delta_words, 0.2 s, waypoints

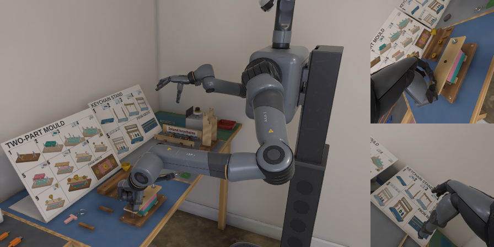R -83 409 1460, -49 86 11, -84 -50 19, 96, tips 17 -13 122, 29 106 123, 6 107 125, -18 107 121. L -178 625 838, -13 99 -6, 57 3 -82, 4, tips 17 -31 107, 25 -58 109, 6 -45 65, -13 -42 58. Camera 682, 0 36 93, 100 -1 0

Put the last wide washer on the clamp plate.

Rt500500500i500500500m500500500r500500500 L right 0 open 3t500503500i500496500m500500501r500501501
